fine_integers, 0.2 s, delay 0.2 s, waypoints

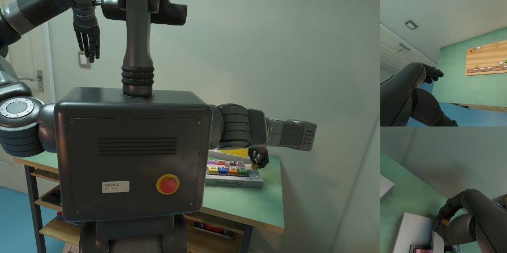R 384 -545 76, 0 0 -100, -50 -87 0, 2, tips 27 44 120, 23 57 124, 6 65 125, -10 43 56, -22 42 51. L 386 122 500, 0 0 -100, -100 0 0, 96, tips 15 12 123, 21 -106 124, 4 -106 125, -13 -107 122, -28 -104 102. Base. Camera -529 19 598, 91 -24 -34, -23 -97 9
38397,-54500,7613,30317,-8110,75,229,2704,4373,12021,2282,5700,12389,592,6503,12513,-1009,4320,5584,-2190,4190,5105,38596,12239,50025,22201,-22211,-60,9600,1507,1200,12308,2108,-10566,12423,400,-10620,12530,-1253,-10689,12155,-2814,-10438,10222,0,0,0

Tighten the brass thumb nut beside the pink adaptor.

38309,-54108,7625,30378,-8043,13,1765,1741,2780,12356,2368,6722,12504,623,6820,12440,-1009,4221,5941,-2140,4040,5456,38639,12343,49984,22216,-22199,-22,9600,1507,1200,12308,2108,-10566,12423,400,-10620,12530,-1253,-10688,12155,-2814,-10438,10222,2,10,0
